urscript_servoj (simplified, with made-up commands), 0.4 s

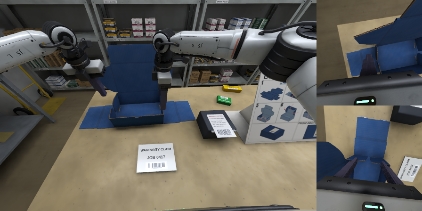R joints 104 12 -103 70 -74 84 -35, 534 -46 96, 1 1 -100, -100 -2 -1, 92. L joints 98 43 -89 85 -90 86 -139, 571 241 123, 20 -5 -98, -2 -100 5, 0. Torso joints 281. Base. Camera 148 -6 452, 70 -4 -71, -6 -100 0
right: servoj([1.8103, 0.2030, -1.8034, 1.2216, -1.2930, 1.4722, -0.6073])
right: rq_move(72)
left: servoj([1.7068, 0.7573, -1.5558, 1.4814, -1.5729, 1.5013, -2.4254])
left: rq_move(255)
set_torso([0.281])
set_base([0.000, 0.000, 0.0000])

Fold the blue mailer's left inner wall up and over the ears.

right: servoj([1.7879, 0.1930, -1.8144, 1.2008, -1.2954, 1.4682, -0.6190])
right: rq_move(70)
left: servoj([1.6975, 1.0145, -1.6307, 1.5570, -1.5711, 1.4764, -2.5858])
left: rq_move(254)
set_torso([0.278])
set_base([0.000, 0.000, 0.0001])
